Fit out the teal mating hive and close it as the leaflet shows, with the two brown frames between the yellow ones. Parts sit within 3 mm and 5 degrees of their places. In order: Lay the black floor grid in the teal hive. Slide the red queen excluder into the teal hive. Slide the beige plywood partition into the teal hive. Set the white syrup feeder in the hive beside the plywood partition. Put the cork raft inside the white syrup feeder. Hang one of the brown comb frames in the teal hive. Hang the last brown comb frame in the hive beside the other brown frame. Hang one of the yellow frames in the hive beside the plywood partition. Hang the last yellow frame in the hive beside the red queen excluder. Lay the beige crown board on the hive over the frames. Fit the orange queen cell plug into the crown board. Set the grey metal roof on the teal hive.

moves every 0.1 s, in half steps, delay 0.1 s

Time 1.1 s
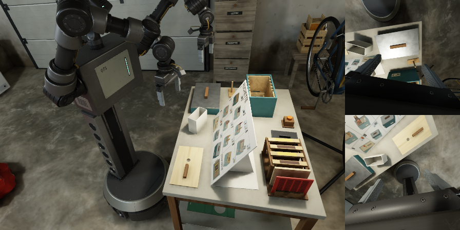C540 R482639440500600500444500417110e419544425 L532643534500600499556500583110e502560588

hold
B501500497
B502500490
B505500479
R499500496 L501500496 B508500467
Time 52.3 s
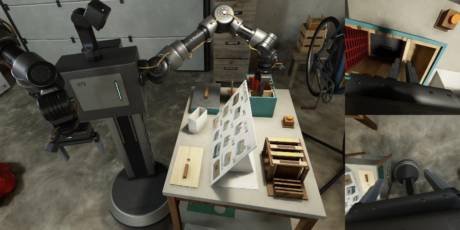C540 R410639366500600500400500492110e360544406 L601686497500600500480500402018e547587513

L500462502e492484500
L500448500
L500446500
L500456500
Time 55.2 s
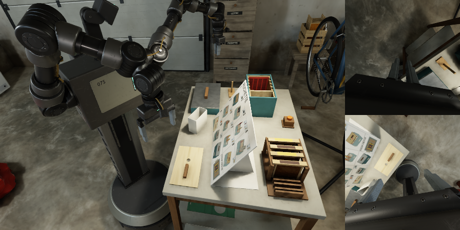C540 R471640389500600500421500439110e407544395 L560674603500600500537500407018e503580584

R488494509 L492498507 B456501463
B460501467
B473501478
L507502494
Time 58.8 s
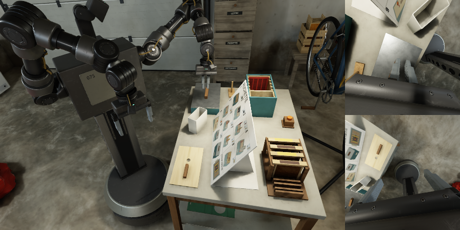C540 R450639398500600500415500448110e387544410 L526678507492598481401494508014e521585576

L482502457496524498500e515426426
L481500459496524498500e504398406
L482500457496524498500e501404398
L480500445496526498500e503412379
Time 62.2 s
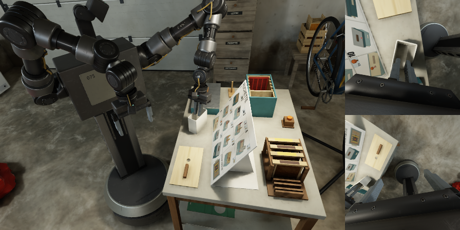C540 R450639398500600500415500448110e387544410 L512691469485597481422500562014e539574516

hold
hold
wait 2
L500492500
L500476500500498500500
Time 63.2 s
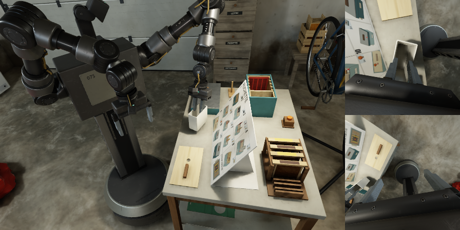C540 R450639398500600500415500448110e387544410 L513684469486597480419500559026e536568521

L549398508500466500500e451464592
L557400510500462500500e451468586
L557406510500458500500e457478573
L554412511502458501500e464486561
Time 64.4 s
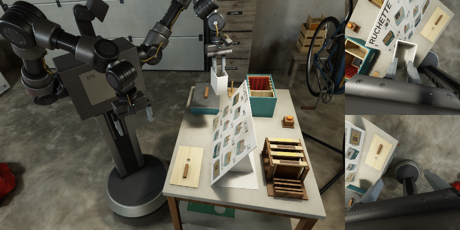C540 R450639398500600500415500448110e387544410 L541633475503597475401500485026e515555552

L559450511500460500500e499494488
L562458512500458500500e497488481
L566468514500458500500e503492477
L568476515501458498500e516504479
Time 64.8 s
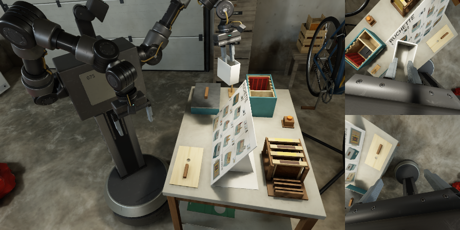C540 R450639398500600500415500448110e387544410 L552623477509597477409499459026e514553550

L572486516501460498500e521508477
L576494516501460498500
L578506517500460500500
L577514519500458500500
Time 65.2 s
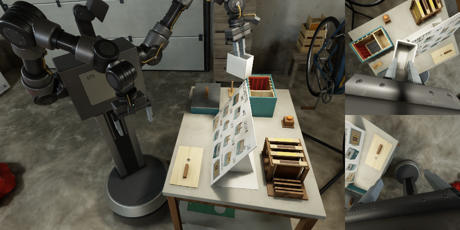C540 R450639398500600500415500448110e387544410 L565620481515597481423500436026e517554545

L573526517501458498500
L573538517501458498500
L572554516501460498500
L570570516500460500500
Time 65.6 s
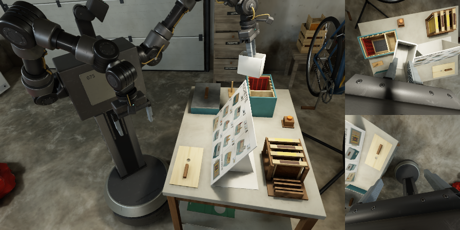C540 R450639398500600500415500448110e387544410 L580624484520597486444500417026e522556539

L565586516500462500500
L560596513501464498500
L552596512501470498500
L542588510499476497500
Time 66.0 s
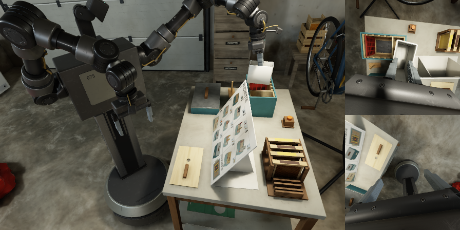C540 R450639398500600500415500448110e387544410 L593640487522597492467500406026e531565535

L530572507498484499500
L514552502498492499500
L506530501
L500512500
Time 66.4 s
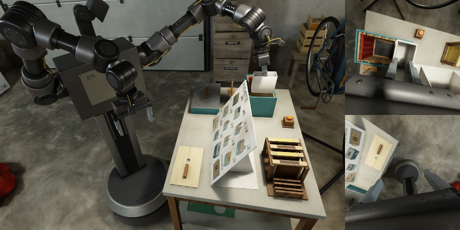C540 R450639398500600500415500448110e387544410 L600655489523597495479500402026e537573533

hold
hold
hold
hold
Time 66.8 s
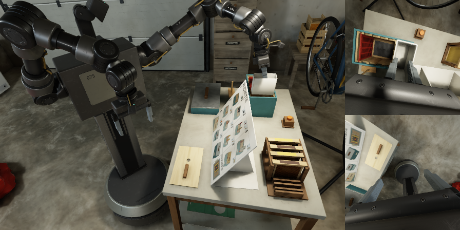C540 R450639398500600500415500448110e387544410 L600656489524597494479500402026e538574533

L500504500500498500500
L499510502
L499516502
L497520501
L498524499
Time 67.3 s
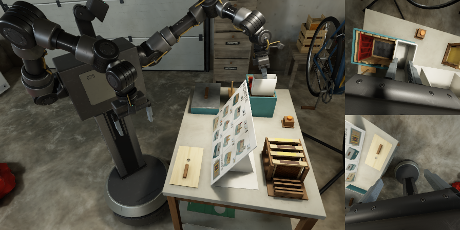C540 R450639398500600500415500448110e387544410 L600658489524597495480500402026e538575533

L498530499
L500544500
L500558500
L500570500
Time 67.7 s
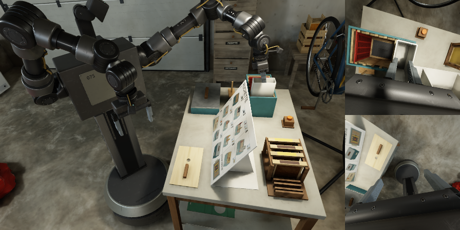C540 R450639398500600500415500448110e387544410 L600664489524597495480500402026e540578534

L500572500
L498572499
L498568499
L498556499
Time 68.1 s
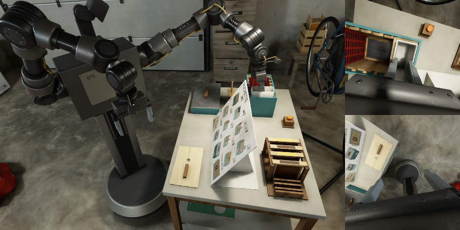C540 R450639398500600500415500448110e387544410 L600678489524597495480500402026e543585533

L500542500
L500526500
L497518501
L497510501
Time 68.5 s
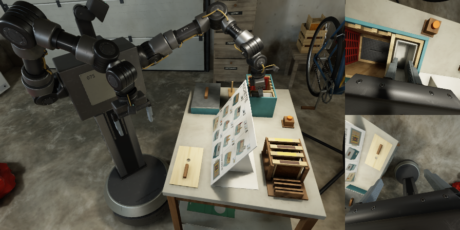C540 R450639398500600500415500448110e387544410 L600687489524597495480500402026e545589532

hold
L500500500
hold
hold
L500500500500500500490
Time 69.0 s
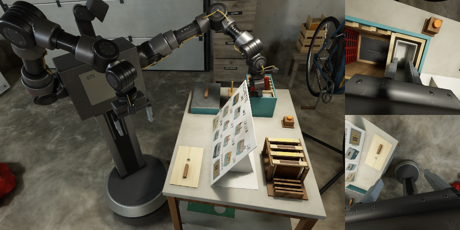C540 R450639398500600500415500448110e387544410 L600688489524597495480499402026e545590532

hold
hold
hold
hold
hold
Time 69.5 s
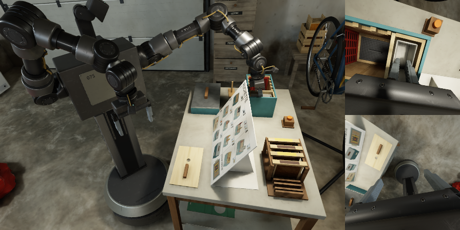C540 R450639398500600500415500448110e387544410 L600688489524597495480499402016e545590532

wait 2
L500486500
L500470500
L497446501
L495432507500500500513
L488432523502506501500e480472535
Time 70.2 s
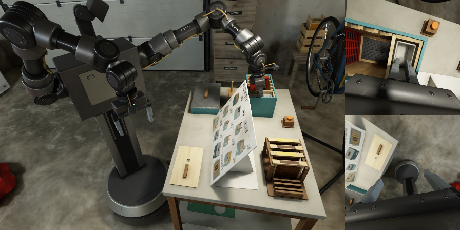C540 R450639398500600500415500448110e387544410 L600684490524597494480499402016e544588533

L478446545503512503500
L464470572504522506500
L456488590507530510500
L449502600508538512500
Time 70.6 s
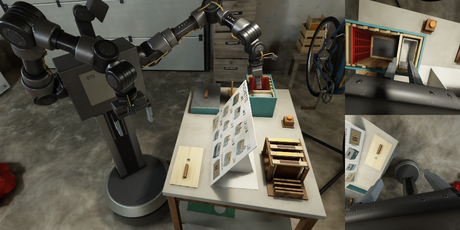C540 R450639397500600500415500448110e387544410 L596673497522597494473500404029e540584543

L447504601510542513500
L446508603510544513500
L447512601511544514500
L447524601511544516500
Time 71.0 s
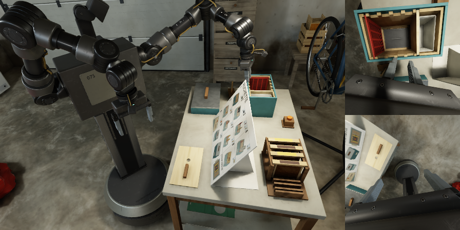C540 R450639398500600500415500448110e387544410 L586673516513599494448502414029e533583558

L451532596509542515500
L459538583508536512500
L466538566508528508500
L475532546504518506500
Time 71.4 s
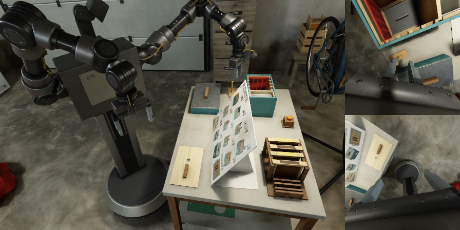C540 R450639398500600500415500448110e387544410 L577679534503600498426501432029e527581565

L483522529503510503500
L492512514
hold
L500500500500500500500
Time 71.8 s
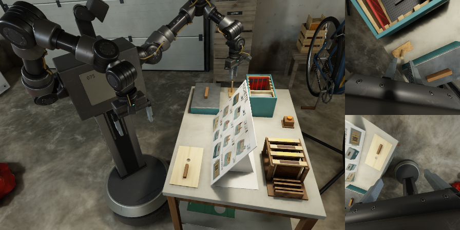C540 R450639398500600500415500448110e387544410 L573684541500600500421500439029e526581567

hold
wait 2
L499510502
L499522502
L499532502
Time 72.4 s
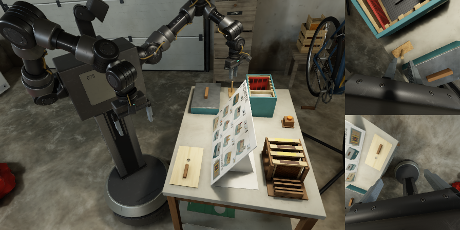C540 R450639398500600500415500448110e387544410 L573684541500600500421500439029e526581567

L500532500
L500532500
L498530499
L497528501
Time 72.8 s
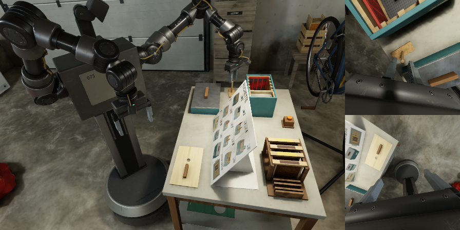C540 R450639398500600500415500448110e387544410 L573691541500600500421500439029e528585567

L498522499
L500514500
hold
hold
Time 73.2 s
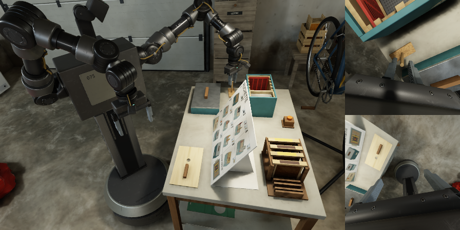C540 R450639398500600500415500448110e387544410 L573695541500600500421500439029e530588567

hold
hold
hold
L500500500500500500470
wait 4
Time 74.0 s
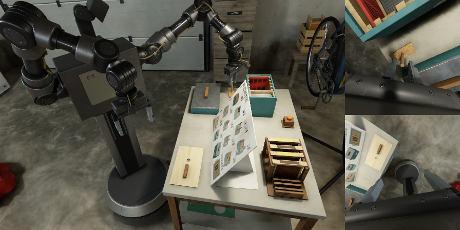C540 R450639398500600500415500448110e387544410 L573695541500600500421500439029e530588567

hold
hold
hold
L500496500
L500484500
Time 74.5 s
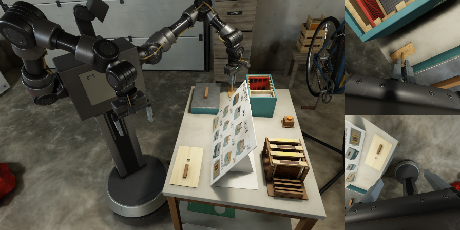C540 R450639398500600500415500448110e387544410 L573695541500600500421500439008e530588567

L501466498
L501442494500494500500
L503422488500486500500
L507408484500474500500
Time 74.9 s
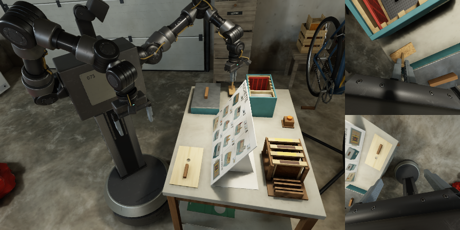C540 R450639398500600500415500448110e387544410 L573688540500600500422500437008e528584567

L509408480500464500500
L510416478500460500500
L511428476500460500500
L513440475500460500500
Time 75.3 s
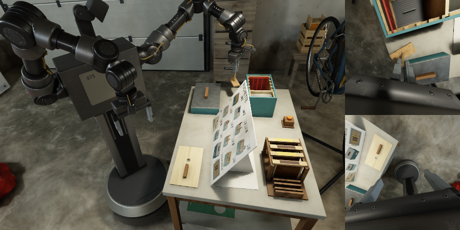C540 R450639398500600500415500448110e387544410 L575671537501600500438500421008e524576565

L515448472500460500500
L516456470499460502500
L515462465499460502500
L518468464500460500500
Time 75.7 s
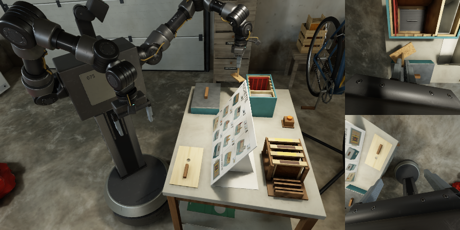C540 R450639398500600500415500448110e387544410 L578661531500600500462500408008e525573561

L520474461501460498500
L520478459500460500500
L522482455500460500500
L524488451500458500500e521494452
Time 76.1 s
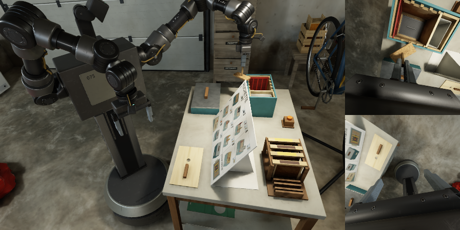C540 R450639398500600500415500448110e387544410 L582656524500600500488500401008e528572555

L527492449500460500500e518490445
L530496443500460500500e520494441
L531498439500460500500e522504440
L531500435499460497500e525508439
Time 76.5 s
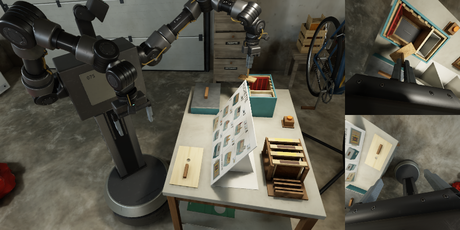C540 R450639398500600500415500448110e387544410 L587655514500600500515500401008e532570544

L534500434499460497500
L536498428498460499500
L538500423500460500500
L536510424500466500500
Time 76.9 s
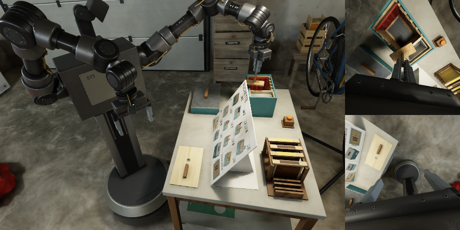C540 R450639398500600500415500448110e387544410 L594655501500600500541500409008e537572531

L532520433500472500500
L521528457498484499500
L512528479
L504518495
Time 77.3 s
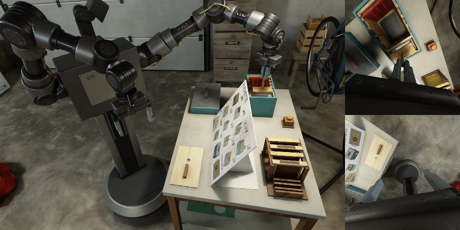C540 R450639397500600500415500448110e387544410 L600659489500600500555500417008e541577516

hold
hold
hold
hold
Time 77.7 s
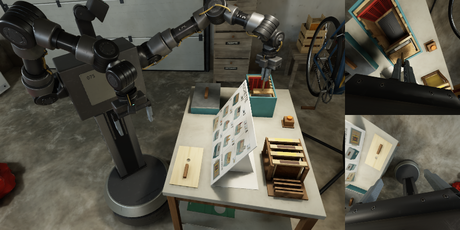C540 R450639398500600500415500448110e387544410 L600660489500600500555500417008e542578516

hold
hold
L499514502
L499528502
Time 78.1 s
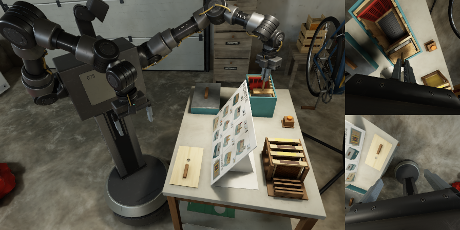C540 R450639398500600500415500448110e387544410 L600660489500600500555500417008e542578516

L499538502
L500536500
L500536500
L498540499
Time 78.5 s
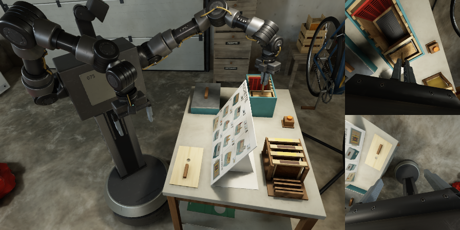C540 R450639398500600500415500448110e387544410 L600667489500600500555500417008e543581517

L498550499
L499564502
L500574500
L500574500
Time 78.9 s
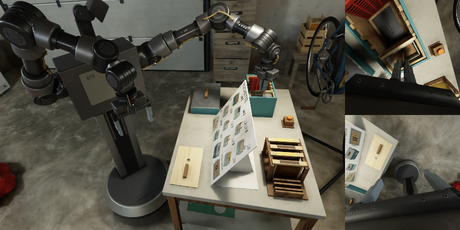C540 R450639398500600500415500448110e387544410 L600678490500600500555500417008e545586518

L500562500
L498548499
L498532499
L498520499
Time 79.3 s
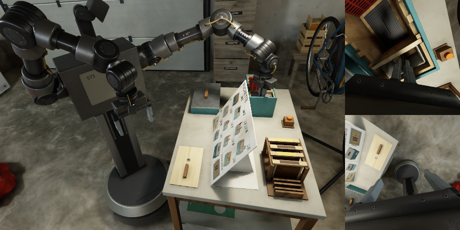C540 R450639398500600500415500448110e387544410 L600689489500600500555500417008e548593518

L500510500
hold
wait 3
L500500500500500500510
L500500500500500500508
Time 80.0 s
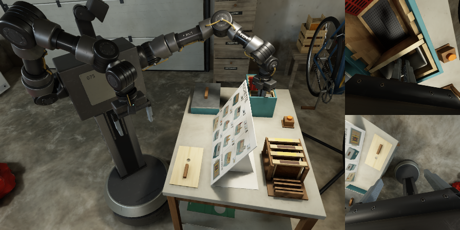C540 R450639398500600500415500448110e387544410 L600691489500600500555500417008e548594518

hold
hold
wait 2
L498494499
L498482499
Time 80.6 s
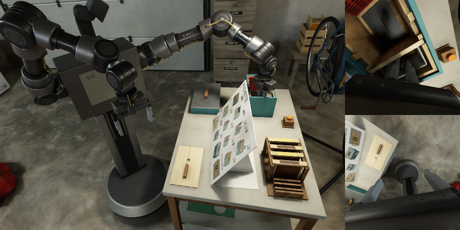C540 R450639398500600500415500448110e387544410 L600691489500600500555500417016e548595518

L500462500
L500442500
L499424502
L498408499
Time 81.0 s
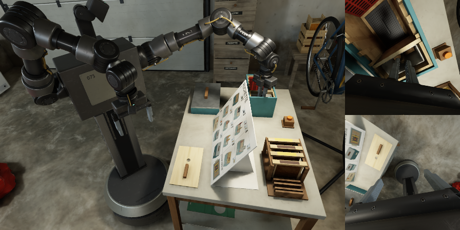C540 R450639398500600500415500448110e387544410 L600685489500600499555500417016e547591518

L498408499
L498418499
L499436502
L500456500
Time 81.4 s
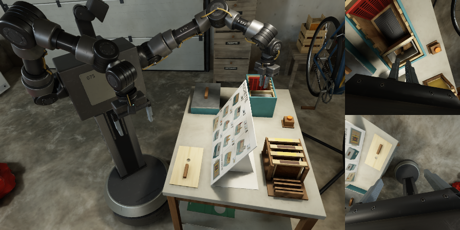C540 R450639398500600500415500448110e387544410 L600669489500600499555499417016e544582518

L500474500
L500488500
hold
hold
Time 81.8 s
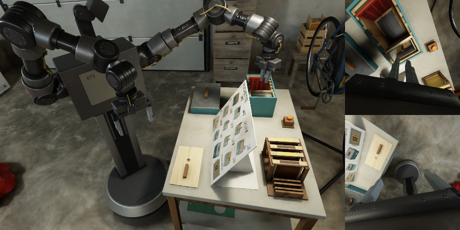C540 R450639398500600500415500448110e387544410 L600662489500600499555500417016e542579516

hold
B500500497
B500500486
B500500471
R497500497 L498498495 B500500456
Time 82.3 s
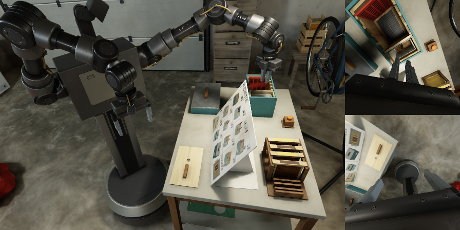C540 R449639397500600500414500449110e386544410 L600662487500600499554500416016e542579515

L497498492 B500500443
R495500496 B500500433
R496500499 L497498497 B500500425
L499498498 B501500423
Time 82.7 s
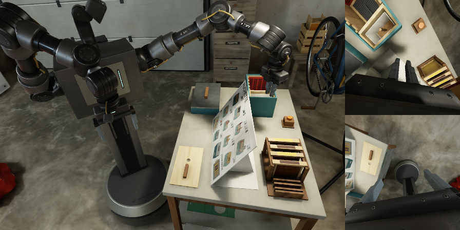C540 R433639390500600500407500463110e373544413 L596662456500600499541500409016e543579492

B501500424
B501500427
R498500500 B501500434
B501500445
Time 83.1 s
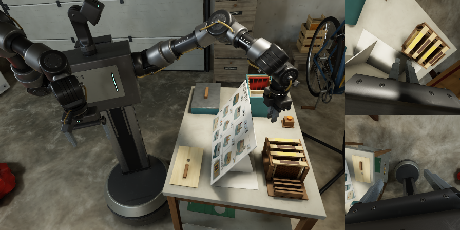C540 R409639384500600500401500483110e355544419 L582662412500600500520500402016e538579459

L502500504 B501500457
R504500502 L502500506 B501500472
hold
R506500501 L505502506
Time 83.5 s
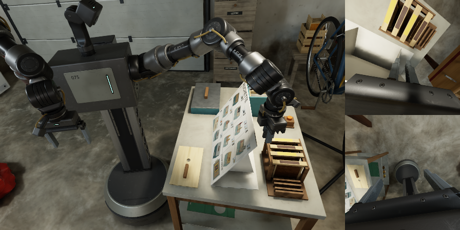C540 R393639382500600500400500496110e345544424 L569662389500600500508500400016e532579441

hold
hold
hold
hold
